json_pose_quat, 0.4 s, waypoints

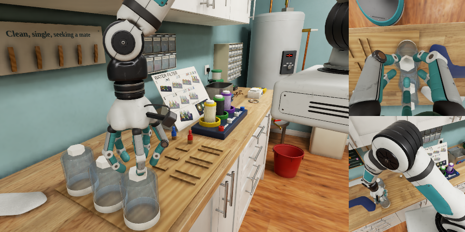R 373 405 166, 0 0 -100, 71 70 0, 55, tips 0 -35 146, 34 -11 147, 21 29 147, -21 29 147, -33 -11 147. Base. Camera 20 645 416, 66 -68 -33, -72 -69 -3
{"arm": {"position": [0.373, 0.405, 0.166], "rotation": [0.000, 0.388, 0.922, -0.002], "gripper": 0.055, "thumb": [0.000, -0.035, 0.146], "index": [0.034, -0.011, 0.147], "middle": [0.021, 0.029, 0.147], "ring": [-0.021, 0.029, 0.147], "little": [-0.033, -0.011, 0.147]}, "base": [0.000, 0.000, 0.000]}

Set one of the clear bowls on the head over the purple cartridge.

{"arm": {"position": [0.373, 0.405, 0.141], "rotation": [0.000, 0.390, 0.921, -0.002]}}
